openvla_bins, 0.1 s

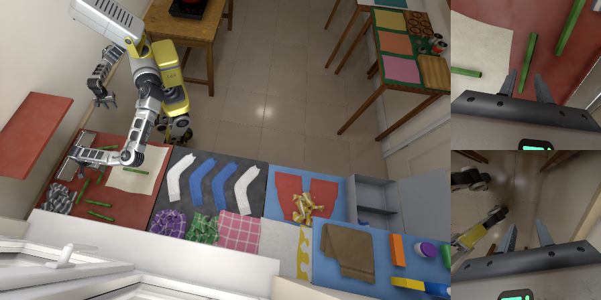R -725 -275 1392, -2 43 90, -99 14 -9, 39. L -700 107 1210, -2 44 90, -98 -18 7, 37. Base. Camera 1980, 2 -44 -90

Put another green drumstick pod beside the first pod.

128 128 128 128 128 128 90 128 131 133 128 128 128 83 128 128 128
